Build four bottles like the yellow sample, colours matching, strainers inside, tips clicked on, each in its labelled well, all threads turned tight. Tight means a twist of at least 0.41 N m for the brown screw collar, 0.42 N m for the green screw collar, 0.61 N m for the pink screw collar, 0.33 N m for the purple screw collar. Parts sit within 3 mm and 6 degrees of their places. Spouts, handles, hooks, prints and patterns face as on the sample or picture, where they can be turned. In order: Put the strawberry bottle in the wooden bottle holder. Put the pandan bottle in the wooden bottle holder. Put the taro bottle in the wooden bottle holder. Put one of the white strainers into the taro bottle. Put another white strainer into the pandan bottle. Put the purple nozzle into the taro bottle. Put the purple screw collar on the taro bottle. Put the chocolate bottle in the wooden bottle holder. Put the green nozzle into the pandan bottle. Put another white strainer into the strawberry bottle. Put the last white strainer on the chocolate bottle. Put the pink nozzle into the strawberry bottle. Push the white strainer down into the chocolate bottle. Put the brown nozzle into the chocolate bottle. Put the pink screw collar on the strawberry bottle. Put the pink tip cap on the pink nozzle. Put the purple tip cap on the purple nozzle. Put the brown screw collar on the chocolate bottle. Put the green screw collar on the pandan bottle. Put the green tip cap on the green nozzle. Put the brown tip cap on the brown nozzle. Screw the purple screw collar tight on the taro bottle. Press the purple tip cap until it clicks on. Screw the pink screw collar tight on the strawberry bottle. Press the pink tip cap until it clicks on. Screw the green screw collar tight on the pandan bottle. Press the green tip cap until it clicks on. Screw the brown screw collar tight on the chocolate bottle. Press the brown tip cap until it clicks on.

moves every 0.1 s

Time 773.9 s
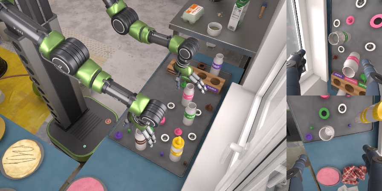C553 R494731369500600500581500442126t500425646i512574647m488574647e436645397 L556731431539588472429548551126t500575645i512426647m488426647e476674489

R496498502t500501500i500499500m500499500 L499499501t500499500i500501500m500501500
R496498501500501500500t500509500i500491500m500491500 L498499501500499500500t500491500i500509500m500509500
R496498501500502500500t500512500i500488500m500488500e499498499 L498499500499498500500t500488500i500512500m500512500
R496498499499505500500t500511500i500489500m500489500e497500498 L498498500499496501500t500489500i500511500m500511500
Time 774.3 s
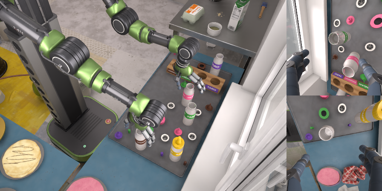C553 R494731369500600500580500441112t500435646i512564647m488564647e436643396 L556731431539588472428548550113t500566646i512436647m488436647e476675489

R496498498499508499500t500510499i500490499m500490499 L497498499498493501500t500489500i500511500m500511500
R496498495499513499500t500511500i500489500m500489500 L496497499497489502500t500489500i500511500m500511500
R496498494499517499500t500511500i500489500m500489500 L494497499496485502500t500489500i500511500m500511500
R497497491498520499500t500512500i500488500m500488500 L493496498495481503500t500489500i500511500m500511500
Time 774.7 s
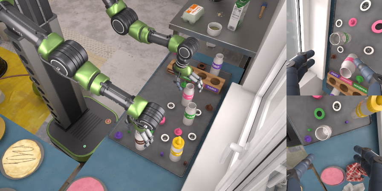C553 R494731367500600499573499432091t500445646i512553647m488553647e434646395 L555730431540588474423548542091t500555646i512447647m488447647e476675489

R497497490498523499500t500511500i500489500m500489500 L491495498494478504500t500489500i500511500m500511500
R497497490498525500500t500511500i500489500m500489500 L489494497494476505500t500489500i500511500m500511500
R496496490499526500500t500504500i500497500m500497500 L487493497494476506500t500489500i500511500m500511500
R496495490499526500500t500512498i500491499m500491499 L485493496494476507500t500499500i500501500m500501500
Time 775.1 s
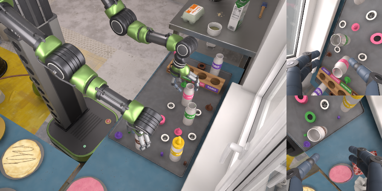C553 R494731363500600497549497413068t500457646i512542647m488542647e432648393 L552728430542588480412545514064t500541646i512460647m488460647e474677490

R496494490500526500500t500502500i500498500m500498500 L483492495494476507500t500493499i500506499m500506499
R497493490500526500500t500511499i500491499m500491499 L480491493495475508500t500496500i500504500m500504500
R497492491500526500500t500497500i500501500m500501500 L477489492495475508500t500492499i500506499m500506499
R497491491500526500500 L474487490496476509500t500484497i500512498m500512498
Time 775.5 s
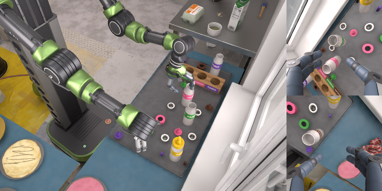C553 R493729359498600497522497403056t500464645i512536646m488536646e428652391 L546726428539591486408537487054t500535645i512465646m488465646e472678490

R497490490501526500500 L470485489496476509500t500496500i500503500m500503500
R497489490501526500500 L467482487496476509500t500503501i500499501m500499501
R498487490502526500500 L463480486497476510500i500496501m500496501
R498485489501527500500 L460477484497476510500
